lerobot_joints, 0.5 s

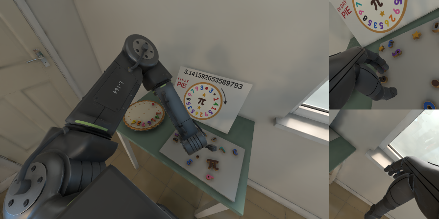R joints 140 67 -126 109 87 -66 41, 522 -318 328, 0 0 -100, 100 0 0, 81, tips 13 -10 103, 18 89 104, 3 90 105, -11 90 102, -24 88 86. L joints 113 20 -136 130 56 -78 146, 419 122 88, 0 1 -100, -87 -49 -1, 38, tips 13 -14 105, 20 -65 106, 6 -65 105, -8 -34 55, -18 -33 50. Torso joints 709. Base. Camera 122 46 584, 59 41 -69, 57 -82 0
{"right_j1.pos": 140.2, "right_j2.pos": 66.7, "right_j3.pos": -125.5, "right_j4.pos": 108.8, "right_j5.pos": 87.3, "right_j6.pos": -66.3, "right_j7.pos": 41.1, "right_grip.pos": 100, "right_thumb_x.pos": 12.5, "right_thumb_y.pos": -10.4, "right_thumb_z.pos": 103.3, "right_index_x.pos": 17.7, "right_index_y.pos": 89.0, "right_index_z.pos": 104.3, "right_middle_x.pos": 3.3, "right_middle_y.pos": 89.6, "right_middle_z.pos": 105.3, "right_ring_x.pos": -10.5, "right_ring_y.pos": 89.9, "right_ring_z.pos": 102.2, "right_little_x.pos": -23.7, "right_little_y.pos": 87.8, "right_little_z.pos": 85.8, "left_j1.pos": 112.5, "left_j2.pos": 20.4, "left_j3.pos": -136.1, "left_j4.pos": 130.4, "left_j5.pos": 55.9, "left_j6.pos": -77.5, "left_j7.pos": 146.2, "left_grip.pos": 47, "left_thumb_x.pos": 13.0, "left_thumb_y.pos": -14.0, "left_thumb_z.pos": 104.6, "left_index_x.pos": 20.2, "left_index_y.pos": -64.5, "left_index_z.pos": 105.6, "left_middle_x.pos": 5.6, "left_middle_y.pos": -64.7, "left_middle_z.pos": 105.4, "left_ring_x.pos": -8.0, "left_ring_y.pos": -34.0, "left_ring_z.pos": 55.2, "left_little_x.pos": -17.9, "left_little_y.pos": -32.6, "left_little_z.pos": 49.8, "t1.pos": 709.1, "forward.pos": 0.0, "left.pos": 0.0, "turn_left.pos": 0.0}

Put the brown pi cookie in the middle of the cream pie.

{"right_j1.pos": 140.2, "right_j2.pos": 66.5, "right_j3.pos": -125.5, "right_j4.pos": 108.7, "right_j5.pos": 87.3, "right_j6.pos": -66.2, "right_j7.pos": 41.1, "right_grip.pos": 100, "right_thumb_x.pos": 12.5, "right_thumb_y.pos": -10.3, "right_thumb_z.pos": 103.3, "right_index_x.pos": 17.8, "right_index_y.pos": 89.0, "right_index_z.pos": 104.3, "right_middle_x.pos": 3.3, "right_middle_y.pos": 89.6, "right_middle_z.pos": 105.3, "right_ring_x.pos": -10.6, "right_ring_y.pos": 89.9, "right_ring_z.pos": 102.2, "right_little_x.pos": -23.7, "right_little_y.pos": 87.8, "right_little_z.pos": 85.8, "left_j1.pos": 104.7, "left_j2.pos": -2.6, "left_j3.pos": -126.9, "left_j4.pos": 110.0, "left_j5.pos": 64.5, "left_j6.pos": -77.7, "left_j7.pos": 143.2, "left_grip.pos": 47, "left_thumb_x.pos": 13.1, "left_thumb_y.pos": -13.8, "left_thumb_z.pos": 104.6, "left_index_x.pos": 20.2, "left_index_y.pos": -64.2, "left_index_z.pos": 105.6, "left_middle_x.pos": 5.5, "left_middle_y.pos": -64.7, "left_middle_z.pos": 105.3, "left_ring_x.pos": -8.1, "left_ring_y.pos": -33.9, "left_ring_z.pos": 55.2, "left_little_x.pos": -17.7, "left_little_y.pos": -32.7, "left_little_z.pos": 49.8, "t1.pos": 709.1, "forward.pos": -0.1, "left.pos": 0.1, "turn_left.pos": 0.0}
